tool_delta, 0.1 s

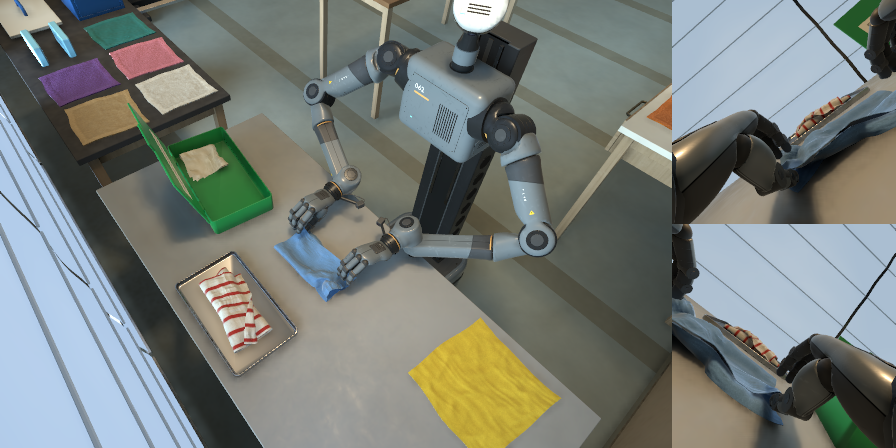R -76 1066 792, -52 73 -45, -54 -69 -48, 26, tips 17 25 124, 25 68 125, 6 68 125, -14 68 121. L 62 1066 629, -56 73 -39, 59 68 43, 26, tips 17 -25 124, 25 -68 125, 6 -68 125, -14 -68 121. Base. Camera 1106, 2 80 60, 100 -3 0

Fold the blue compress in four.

R501492491500500500501t499500500i501500500m500500500r500501501 L500507492500500500499t500500500i500499500m500499499r500500500 B500500500
